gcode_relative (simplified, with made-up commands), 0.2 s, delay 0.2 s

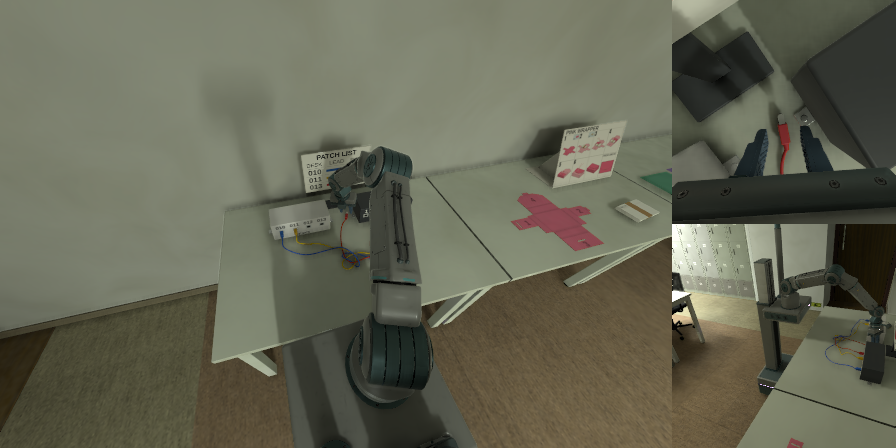R 702 -135 48, 15 -22 -96, -52 -85 11, 36. Base. Camera -2 128 813, 63 -19 -76, -29 -96 0

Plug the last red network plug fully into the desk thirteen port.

G91 G1 X1.3 Y-2.1 Z-14.2 A0.0 B0.0 C2.7 S26.4
